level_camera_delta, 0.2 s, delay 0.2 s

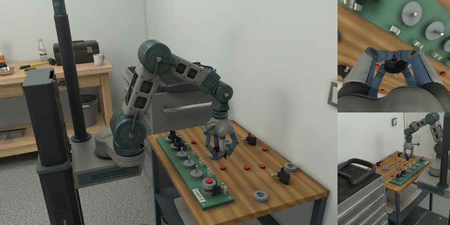R 183 615 1032, 1 100 1, -7 -1 100, 34, tips 0 -16 158, 16 0 159, 0 38 159, -37 0 158. Base. Camera 714, -1 39 92, 100 3 0

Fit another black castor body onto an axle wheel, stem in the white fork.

R425496556502563501484t500509496i487500494m500487496r511500497 B500500500
